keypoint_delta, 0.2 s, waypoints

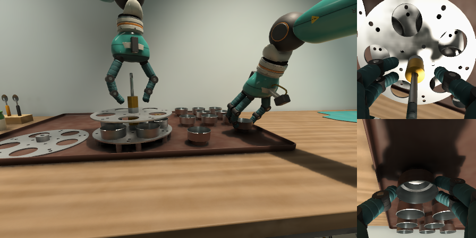R 193 110 464, -15 89 43, -95 0 -32, 49, tips 0 -33 145, 12 32 146, -12 34 146. L -116 37 416, -1 100 -3, 88 2 47, 48, tips 0 33 145, 12 -32 146, -12 -32 147. Base. Head 27 13. Camera 149, 0 22 97, 100 0 0

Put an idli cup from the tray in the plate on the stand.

R494480494486500495514500505t500511498i500492499m500490498 L497480510516500507488500489t500508500i500491500m500491500 B500500500 E500500
